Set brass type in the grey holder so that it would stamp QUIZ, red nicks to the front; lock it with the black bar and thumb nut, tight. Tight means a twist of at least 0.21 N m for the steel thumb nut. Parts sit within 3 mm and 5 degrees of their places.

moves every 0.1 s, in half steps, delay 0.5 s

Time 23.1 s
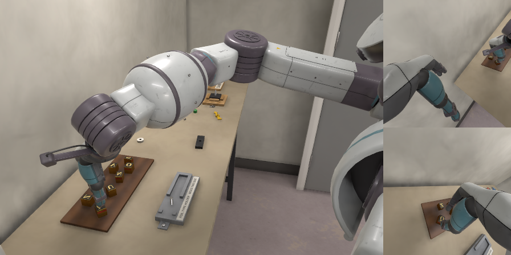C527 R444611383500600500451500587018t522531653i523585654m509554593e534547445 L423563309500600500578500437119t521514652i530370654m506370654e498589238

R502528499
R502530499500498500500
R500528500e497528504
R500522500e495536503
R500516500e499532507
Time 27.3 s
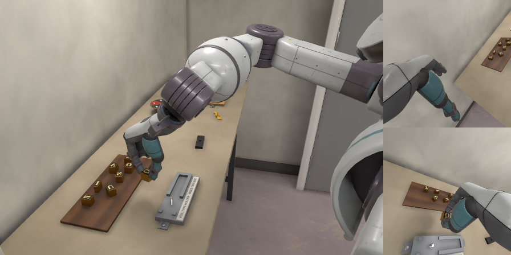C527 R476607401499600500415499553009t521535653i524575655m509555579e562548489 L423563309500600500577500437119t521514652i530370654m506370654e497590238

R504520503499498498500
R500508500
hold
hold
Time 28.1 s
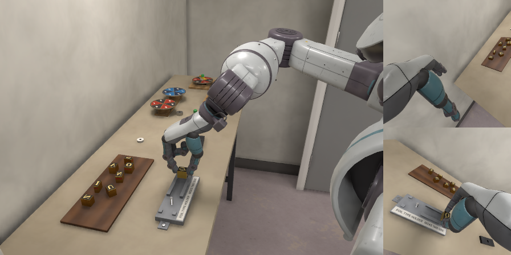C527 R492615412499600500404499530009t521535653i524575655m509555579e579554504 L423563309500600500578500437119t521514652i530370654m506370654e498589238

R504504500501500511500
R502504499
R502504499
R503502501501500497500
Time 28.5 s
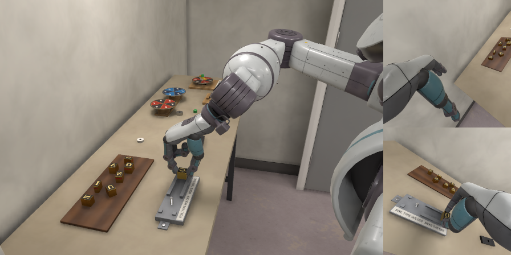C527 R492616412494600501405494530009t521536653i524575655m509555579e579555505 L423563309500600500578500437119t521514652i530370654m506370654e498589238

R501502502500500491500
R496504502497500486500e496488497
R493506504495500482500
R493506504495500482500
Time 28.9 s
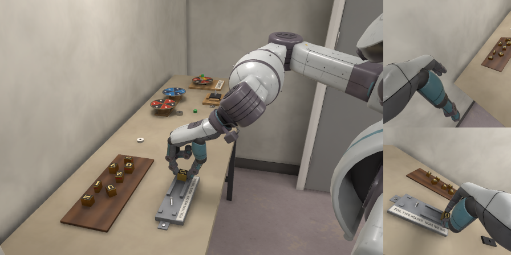C527 R493617412486599503406485530009t521535653i524575655m509555579e580558506 L423563309500600500578500437119t521514652i530370654m506370654e498589238

R496504505496500488500
R501504506499500494500
hold
hold
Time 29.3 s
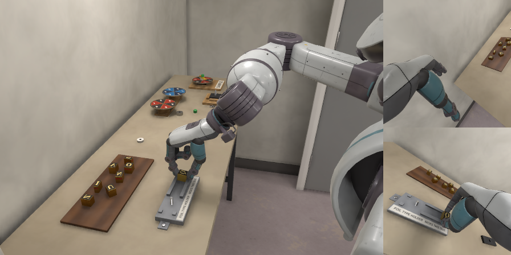C527 R493618412492600502405492531009t522536653i524576655m509555579e580556505 L423563309500600500578500437119t521514652i530370654m506370654e498589238

hold
Rt501508498i501492498
Rt500501500i500499500
Rt500499500i500501500
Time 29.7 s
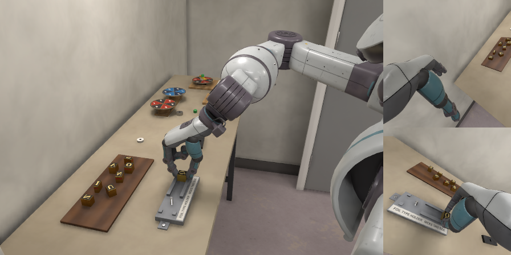C527 R492618413499600500405499531009t522535653i524575654m509555579e579556505 L423563309500600500578500437119t521514652i530370654m506370654e498589238

hold
Rt500499500i500501500
Ri500502500
Rt500496500i499506500m500500501
Rt500495499i498510500m500499507
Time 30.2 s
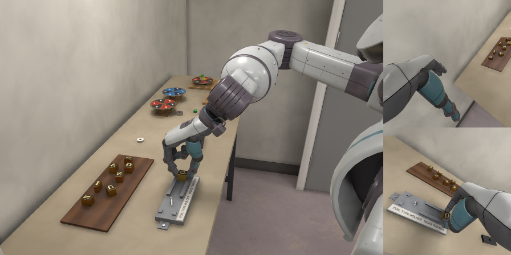C527 R492618413499600500405499531010t522534653i524575655m509555579e580556505 L423563309500600500578500437119t521514652i530370654m506370654e498589238

Rt500497500i498511501m500498509
Rt499500500i499505501m500499509
Rt500502500i500500501m500501507
R500498500i500498500
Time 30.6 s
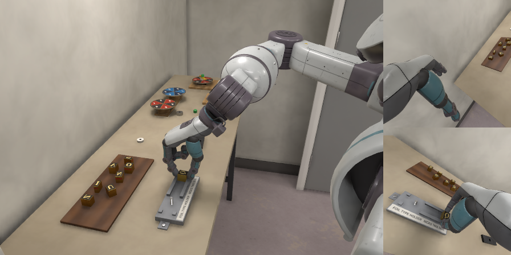C527 R492618413499600500405499531012t522532654i524576654m509555579e580556505 L423563309500600500578500437119t521514652i530370654m506370654e498589238

R498488501
R498468501m499500502
R482454496500508500500e485470485
R454448486500520500500e458462463
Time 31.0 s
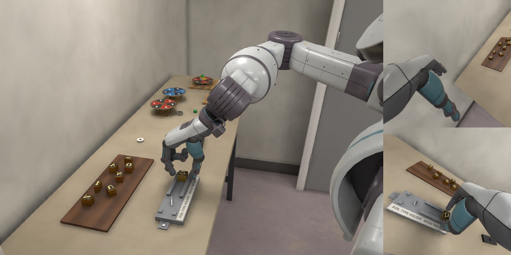C527 R493619414500600500405500531021t522529653i522587655m509553588e580556505 L423563310500600500577500437119t521514652i530370654m506370654e498589238

R426458476500532500500e430468440
R410468471500538500500e417472424
R403486470502542499500
R401492471502544499500
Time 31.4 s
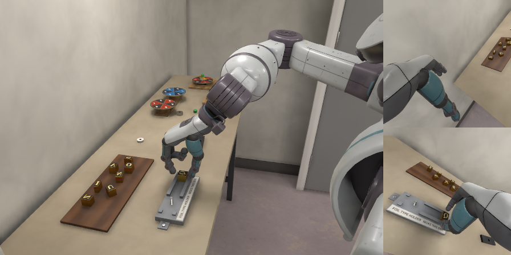C527 R492615414499600500405500531019t522531653i522585655m509554592e579553504 L423563310500600500578500437119t521514652i530370654m506370654e497589238

R400498469501544502500
R401506471501542502500e424500402
R408514472501540502500
R419518475503536501500
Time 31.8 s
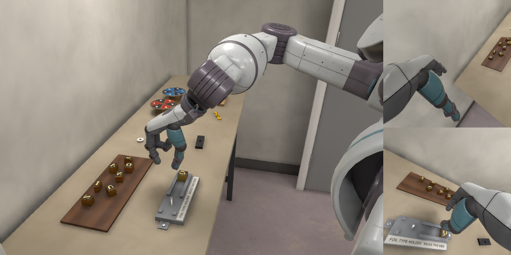C527 R480607410500600499413500549018t522530653i522585655m508554593e568548495 L423563309500600500578500437119t521514652i530370654m506370654e498589238

R441526482501526502500
R463528490502516504500
R483524498
R494512501501502502500
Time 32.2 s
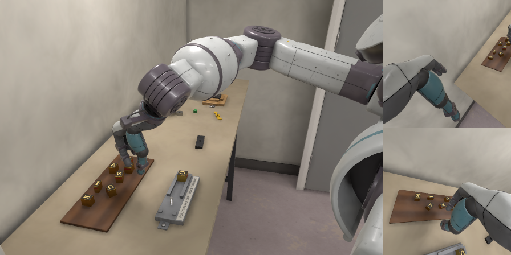C527 R459607404500600499431501573018t522531653i522585655m508554593e551548476 L423563310500600500578500437119t521514652i530370654m506370654e498589238

hold
hold
hold
R502506499
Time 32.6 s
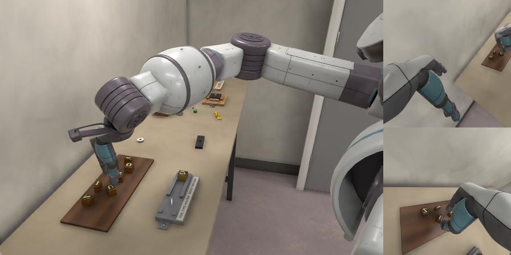C527 R447611400500600500447501585018t522531653i522585655m508554593e541551462 L423563309500600500578500437119t521514652i530370654m506370654e498589238

R502514499
R500520500
R500524500e497508499
R500524500e497508499
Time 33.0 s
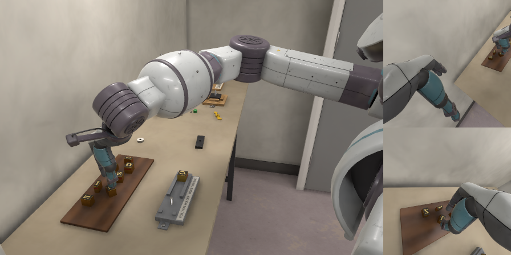C527 R446612400500600500448500585018t522531653i522585655m508554593e541552461 L423563309500600500578500437119t521514652i530370654m506370654e498589238

R502524499e497510499
R500516500e500506500
R500514500
hold
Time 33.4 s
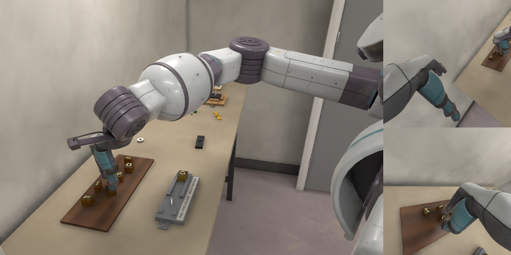C527 R446615400500600500447500585018t522531653i522585655m508554593e540554461 L423563309500600500578500437119t521514652i530370654m506370654e498589238

hold
hold
hold
Rt500501500i501497500
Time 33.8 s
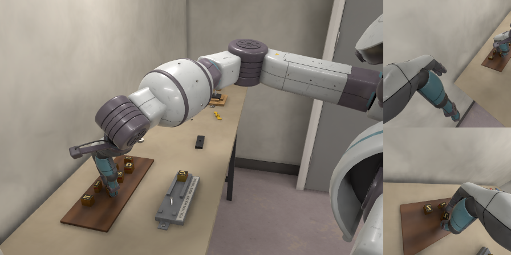C527 R446619400500600500447500585018t522531653i522585655m508554593e540555461 L423563309500600500578500437119t521514652i530370654m506370654e498589238

Rt500504500i501494500
hold
Rt500504500i500494500
Rt499504500i500494500
Rt500503500i501494500
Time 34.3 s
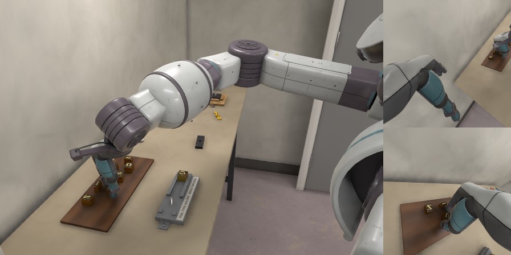C527 R446620400500600500447500585018t522531653i522585655m508554593e540556461 L423563309500600500578500437119t521514652i530370654m506370654e498589238

Ri501496499
Rt501509498i501490497m500500497
Rt502516495i502485494m501499496
Rt502518495i502484494
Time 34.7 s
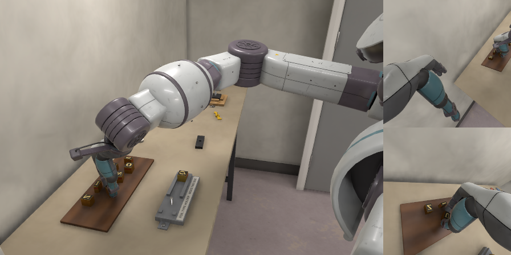C527 R446620400500600500447500585011t522535653i523579655m508554593e540556461 L423563309500600500578500437119t521514652i530370654m506370654e498589238

Rt502519495i503482494m500500496
R500498500t502518495m500500496
R500494500m500500496
R500480500m500500496
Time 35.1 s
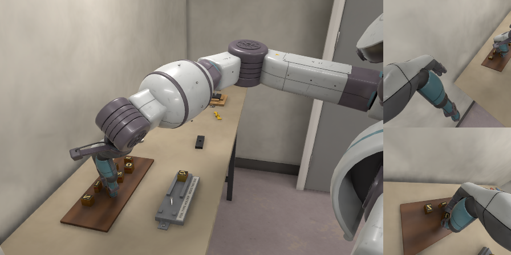C527 R446620400499600500447500585009t521535653i524576655m508554592e540556461 L423563309500600500578500437119t521514652i530370654m506370654e498589238

R503468501500498500500
R507458501500486500500m500500496
R513456502500470500500
R521462505500448500500m500501497e538474559
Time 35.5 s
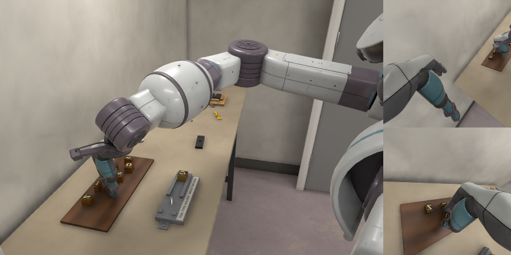C527 R446620400500600500447500585008t521536653i524576655m509554586e540556461 L423563309500600500578500437119t521514652i530370654m506370654e498589238

R531472506500428500500e555480582
R538482507498416501500e566494594
R538484507498412501500m500501498e566510592
R538490507497410499500e565522585
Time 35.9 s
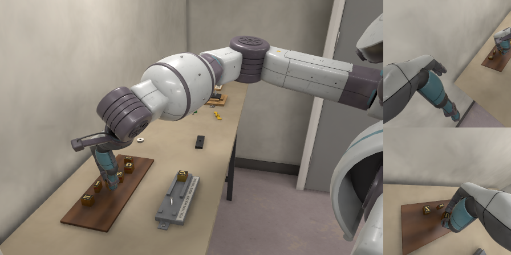C527 R447614400500600500442500581008t521536653i524576655m509554582e541553462 L423563309500600500578500437119t521514652i530370654m506370654e498589238

R537494505497410499500e564530579
R535494506496410500500e558534567
R535496506497412499500e549534553
R533496507497414499500e539524540
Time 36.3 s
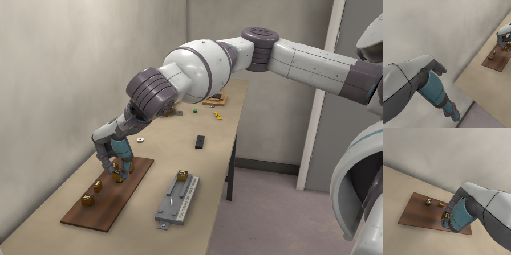C527 R453608401500600501410499543009t521536653i524576655m509555580e551549476 L423563309500600500578500437119t521514652i530370654m506370654e498589238

R533496507497416499500e529528530
R532496506496418500500e517546520
R532500506497418499500e501560506
R531500508497416499500e491560496
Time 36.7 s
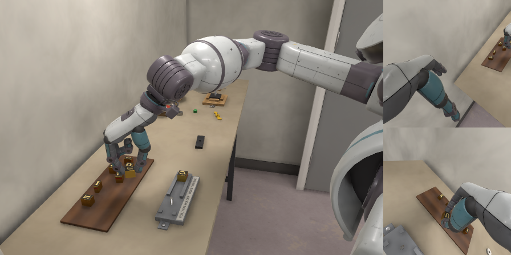C527 R460607402500600501402500481009t521536653i524576655m509556578e563554491 L423563309500600500578500437119t521514652i530370654m506370654e498590238

R535500506499412498500e481556485
R536502504499410498500e471540475
R536504504499408498500e465522469
R536502504501408497500e459512461
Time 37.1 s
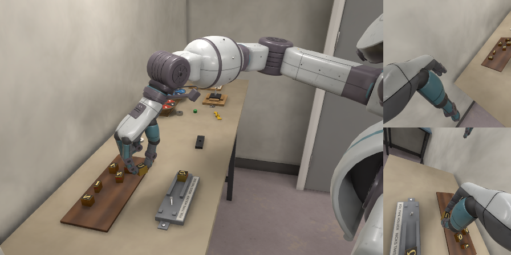C527 R467606403499600501428500430009t521536653i524576655m509556578e569560498 L423563309500600500578500437119t521514652i530370654m506370654e498589238

R536504504501410497500e456514455
R536506504501410497500e454510452
R534508505501408497500e452502448
R536510504503408496500e456478451
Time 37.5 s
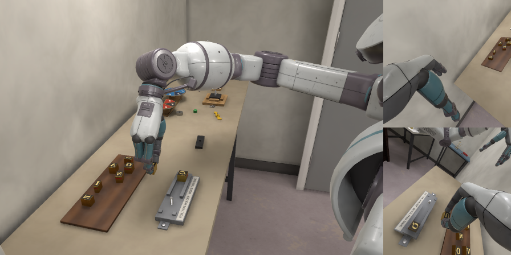C527 R474606404498600500482500402009t521536653i524576655m509556578e567570496 L423563310500600500578500437119t521514652i530370654m506370654e498590238

R536512504504410498500e465436460
R534512505504416498500e476418467
R531516504504426498500e480408467
R523522501501444497500e486434473
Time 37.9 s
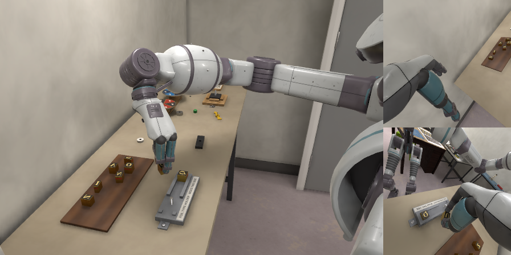C527 R482607405498600499544500410009t521536653i524576655m509556578e559573489 L423563309500600500578500437119t521514652i530370654m506370654e498589238

R514526501501468497500e492470484
R505524502501486497500e493498490
R499512503e499504498
R500504500e500504500
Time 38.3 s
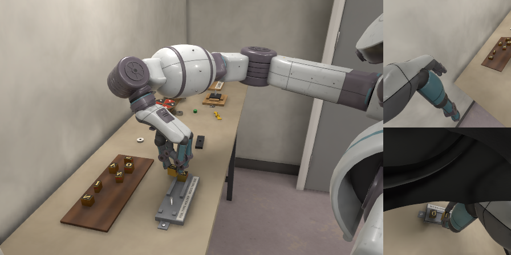C527 R489610406499600499587501451009t521536653i524576655m509556578e553564481 L423563309500600500578500437119t521514652i530370654m506370654e498589238

hold
hold
R504506500503502510500t503518495i503483495
R509514500505504518500
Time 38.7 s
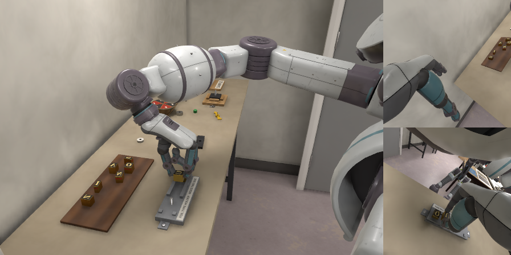C527 R491614407500600499596500471009t521536653i524576655m509556578e551556478 L423563309500600500578500437119t521514652i530370654m506370654e498589238

R510512502504504520500
R510508502504502516500
R505504502
R503504501
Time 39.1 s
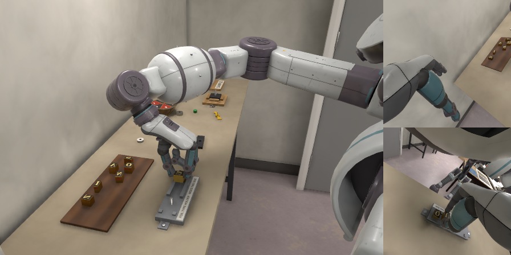C527 R491615407500600500596500471009t521536653i524576655m509556578e551557478 L423563309500600500578500437119t521514652i530370654m506370654e498589238

hold
R503502501e500496500
R501502502496500493500e494498494
R496502502495500487500e490512489
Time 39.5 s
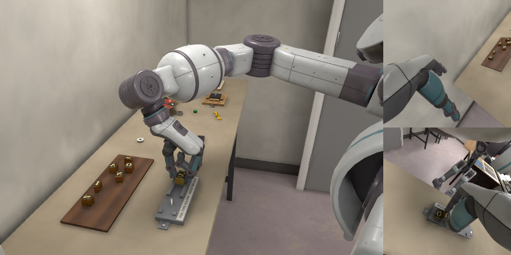C527 R493617407487599503594514469009t522536653i524576655m509556578e555555483 L423563310500600500577500437119t521514652i530370654m506370654e498589238

R492506502494498480500
R493508504495498482500
R496506505498500488500
R499504507
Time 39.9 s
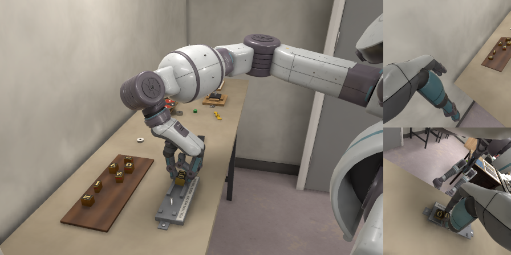C527 R493618407487599503594513469009t522536653i524576655m509556578e555555483 L423563309500600500578500437119t521514652i530370654m506370654e498589238

hold
hold
hold
Rt503513497i502486496
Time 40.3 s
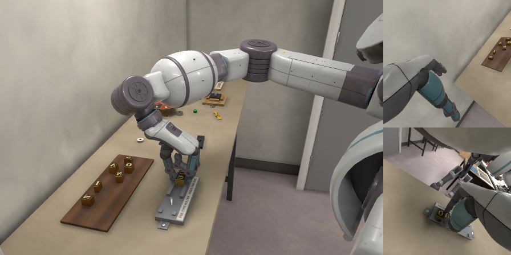C527 R492619408499600499595501469009t522536653i524576655m509556578e552559480 L423563309500600500578500437119t521514652i530370654m506370654e498589238

Rt501505499i501495499
Rt500499500i500501500
hold
Rt500499500i500501500
hold
Rt501497500i500503500
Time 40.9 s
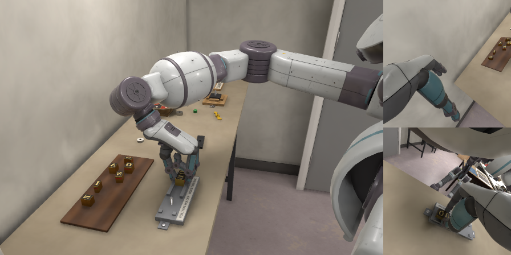C527 R492619408501600499595499469009t522536653i524576655m509556578e552560480 L423563309500600500578500437119t521514652i530370654m506370654e498589238

Rt501493500i499508499m500499504
Ri498510499m500499507
Rt500497500i499506499m500500507
Rt499501500i499501500m500500508
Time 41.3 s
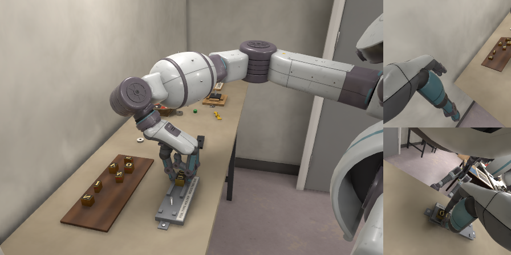C527 R492619408500600500595500469012t521534653i524578656m509556578e552560480 L423563309500600500577500437119t521514652i530370654m506370654e498589238

Rt499503500i500498500m500500507
R500494500m500500503
R500478500m500500503e502480499
R496462500500504500500
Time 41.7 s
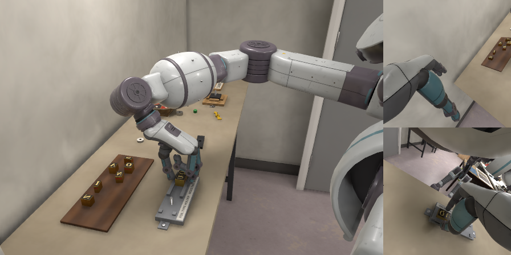C527 R492619408500600500595500469022t522528653i522587655m509555583e552560480 L423563309500600500578500437119t521514652i530370654m506370654e498589238

R474454498500518500500
R450456495500536500500m500500501
R429466494500550500500e488486481
R421478492500558500500e487486480
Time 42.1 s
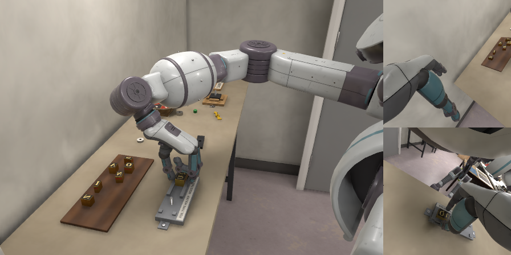C527 R492618408500600500595500469019t521531653i522586655m509555590e552559480 L423563309500600500578500437119t521514652i530370654m506370654e498589238

R418486491500560500500e487492480
R418490491500560500500e487496480
R418494494501560502500e489502483
R415498493501562502500e489502483
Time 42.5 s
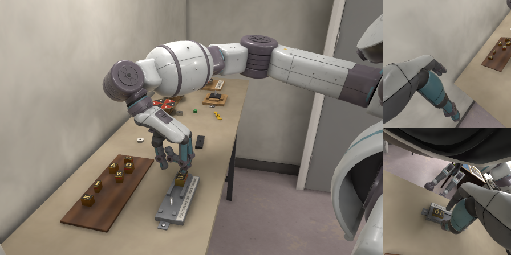C527 R486609408500600500589500453018t521531653i522586655m509554592e551555478 L423563309500600500578500437119t521514652i530370654m506370654e498589238

R415502493499562503500e489518488
R417504492499562503500e490522489
R417506492499560503500e492520489
R419506493499558503500e493506488
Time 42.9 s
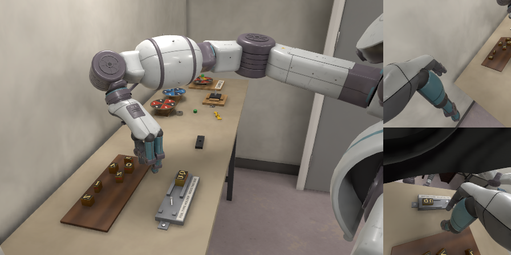C527 R469606406501600500562499421018t521531653i522586655m509554592e548553473 L423563309500600500578500437119t521514652i530370654m506370654e498589238

R429512494501552502500
R441514495502544504500
R460520496500532504500
R477520499500518504500
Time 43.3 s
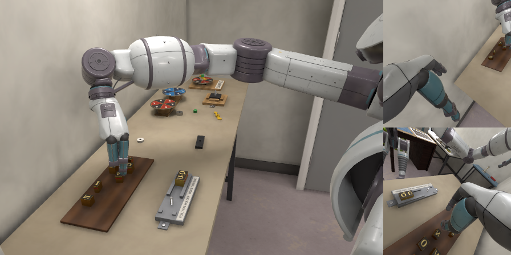C527 R452607405501600500523500403018t521531653i522586655m509554592e545556469 L423563309500600500578500437119t521514652i530370654m506370654e498589238

R491516500499508503500
hold
hold
hold
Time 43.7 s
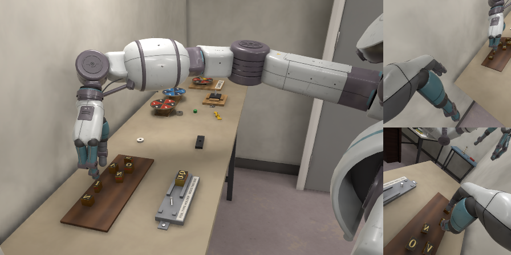C527 R438609404501600501489501401018t521531653i522586655m509554592e542557465 L423563309500600500578500437119t521514652i530370654m506370654e498589238

R500508500
R500516500502500499500
R500526500e499506498
R500528500e497508499
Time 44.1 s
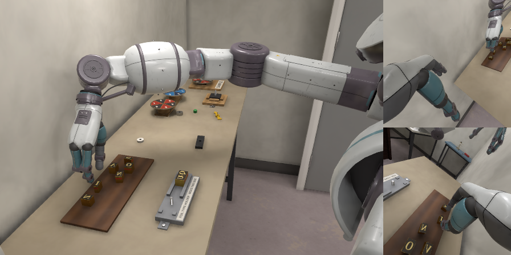C527 R437611404500600500484500401018t521531653i522586655m509554592e543558466 L423563309500600500577500437119t521514652i530370654m506370654e498589238

R500530500e498512501
R500528500
R500522500
R500516500
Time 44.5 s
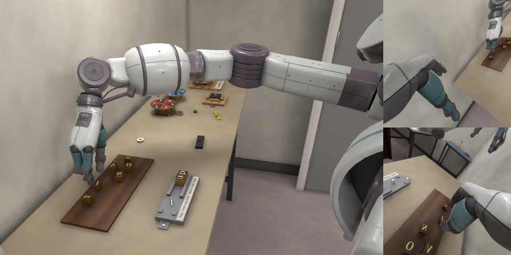C527 R437613404500600501484501401018t521531653i522586655m509554592e543559466 L423563309500600500578500437119t521514652i530370654m506370654e498589238

R500508500
hold
hold
Rt500501500i500499500
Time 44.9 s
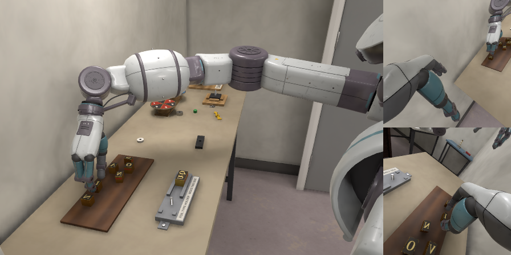C527 R437619404500600501484501401018t521531653i522586655m509554592e542561466 L423563309500600500578500437119t521514652i530370654m506370654e498589238

Rt500505500i500496500
hold
Rt500504500i500496500
Rt500504500i500496500
Rt500504500i500496500
Rt500504500i500495500
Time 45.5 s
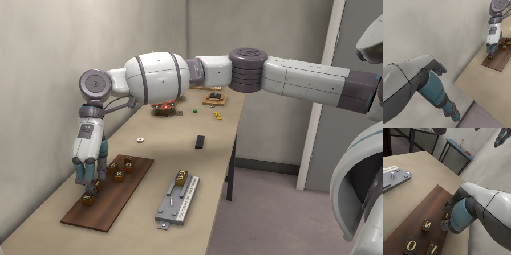C527 R437620404500600501484501401018t521531653i522585655m509554592e542562466 L423563309500600500578500437119t521514652i530370654m506370654e498589238

Rt500503499i500497499
Rt501509497i501490497m500500497
Rt502515495i503485495m500499496
Rt502517495i503484495
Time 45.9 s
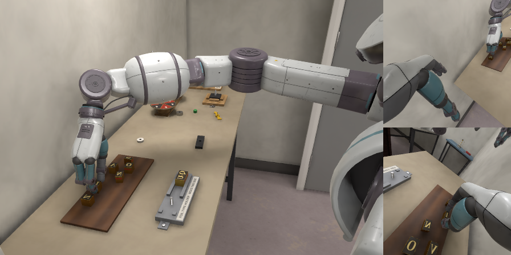C527 R437620404500600501484501401010t521536653i523581655m509554592e542562466 L423563309500600500578500437119t521514652i530370654m506370654e498589238

R500498500i503484495m500500496
R500494500m500500496
R500482500m500500496
R502468499m500500496
R513454500500490500500e505474502
